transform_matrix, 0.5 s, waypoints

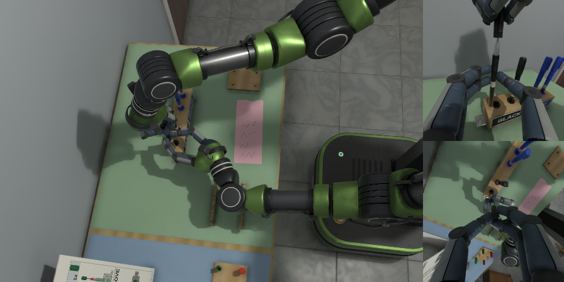R 728 101 217, -8 -10 -99, -76 -64 13, 0, tips 0 -8 146, 12 13 147, -12 3 144. L 723 94 124, 94 -34 -1, -34 -94 0, 5, tips 0 12 145, 12 -10 146, -12 -10 146. Base. Camera 481 443 1145, 12 -32 -94, -99 -12 -9
right matrix: 0.646 -0.759 -0.080 0.728 -0.763 -0.638 -0.102 0.101 0.027 0.127 -0.992 0.217; gripper: 0.000; thumb: 0.000 -0.008 0.146; index: 0.012 0.013 0.147; middle: -0.012 0.003 0.144
left matrix: 0.014 -0.342 0.940 0.723 -0.004 -0.940 -0.342 0.094 1.000 0.001 -0.015 0.124; gripper: 0.005; thumb: 0.000 0.012 0.145; index: 0.012 -0.010 0.146; middle: -0.012 -0.010 0.146
base: 0.000 0.000 0.000

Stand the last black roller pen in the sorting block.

right matrix: 0.646 -0.759 -0.080 0.729 -0.763 -0.638 -0.104 0.100 0.028 0.128 -0.991 0.195; thumb: 0.000 -0.005 0.144; index: 0.012 0.007 0.145; middle: -0.012 0.002 0.144
left matrix: 0.002 -0.342 0.940 0.723 0.001 -0.940 -0.342 0.095 1.000 0.002 -0.002 0.124; gripper: 0.000; thumb: 0.000 0.002 0.141; index: 0.012 -0.002 0.143; middle: -0.012 -0.001 0.142
